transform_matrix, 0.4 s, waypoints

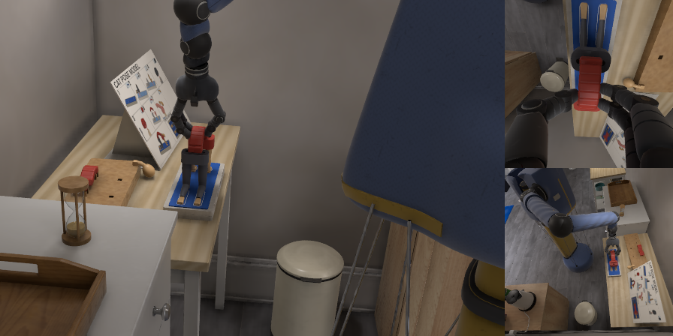R 753 -174 194, 14 -24 -96, 86 51 -1, 30, tips 0 -27 176, 15 26 178, -15 25 178. Base. Camera -240 1052 801, 50 -76 -41, -82 -57 6
matrix: -0.497 0.857 0.136 0.753 0.823 0.515 -0.239 -0.174 -0.274 -0.007 -0.962 0.194; gripper: 0.030; thumb: 0.000 -0.027 0.176; index: 0.015 0.026 0.178; middle: -0.015 0.025 0.178
base: 0.000 0.000 0.000

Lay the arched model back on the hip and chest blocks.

matrix: -0.496 0.857 0.136 0.753 0.824 0.515 -0.238 -0.174 -0.274 -0.006 -0.962 0.194; gripper: 0.034; thumb: 0.000 -0.030 0.176; index: 0.015 0.028 0.178; middle: -0.015 0.027 0.178
